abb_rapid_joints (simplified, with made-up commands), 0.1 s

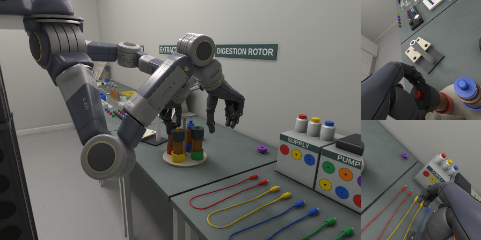R joints 71 44 -43 107 50 -97 -11, 452 -381 1032, 0 0 -100, 99 15 0, 57, tips 15 10 124, 24 83 125, 6 83 125, -10 40 66, -21 39 60. L joints -16 82 -104 45 81 -108 157, 498 -6 920, -1 0 -100, 10 -99 0, 49, tips 15 -15 124, 24 -78 125, 6 -79 125, -10 -40 66, -21 -39 59. Torso joints 627. Base. Camera 27 -891 1245, 48 83 -29, 87 -50 -1
T_ROB_R: MoveAbsJ [71.0,44.0,-42.8,106.5,49.9,-97.4,-10.7], v10, fine, tool0;
T_ROB_R: g_MoveTo 57.4;
T_ROB_R: Set_thumb [14.7,10.4,124.2];
T_ROB_R: Set_index [23.6,82.8,125.0];
T_ROB_R: Set_middle [6.3,82.9,124.9];
T_ROB_R: Set_ring [-9.7,40.2,65.8];
T_ROB_R: Set_little [-21.1,38.9,59.6];
T_ROB_L: MoveAbsJ [-16.3,82.2,-104.2,44.6,80.6,-108.4,156.7], v10, fine, tool0;
T_ROB_L: g_MoveTo 48.9;
T_ROB_L: Set_thumb [15.1,-14.7,124.2];
T_ROB_L: Set_index [24.0,-78.3,125.2];
T_ROB_L: Set_middle [6.5,-78.9,125.1];
T_ROB_L: Set_ring [-9.7,-40.0,66.0];
T_ROB_L: Set_little [-21.1,-39.4,59.4];
Set_torso [627.0];
Set_base [0.0,0.0,0.0];

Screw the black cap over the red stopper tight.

T_ROB_R: MoveAbsJ [71.3,43.2,-43.2,106.6,49.4,-96.9,-11.2], v40, fine, tool0;
T_ROB_R: g_MoveTo 57.1;
T_ROB_R: Set_thumb [14.4,10.6,124.4];
T_ROB_R: Set_index [24.3,83.1,125.0];
T_ROB_R: Set_middle [6.1,83.2,125.1];
T_ROB_R: Set_ring [-9.8,40.2,65.6];
T_ROB_R: Set_little [-20.9,38.8,59.7];
T_ROB_L: MoveAbsJ [-17.9,81.0,-103.4,39.1,82.9,-109.4,160.6], v300, fine, tool0;
T_ROB_L: g_MoveTo 32.2;
T_ROB_L: Set_thumb [15.6,-21.1,123.7];
T_ROB_L: Set_index [23.5,-74.2,125.2];
T_ROB_L: Set_middle [6.5,-75.0,124.6];
T_ROB_L: Set_ring [-9.8,-40.0,66.3];
T_ROB_L: Set_little [-21.5,-39.3,58.6];
Set_torso [631.7];
Set_base [0.1,0.1,0.0];
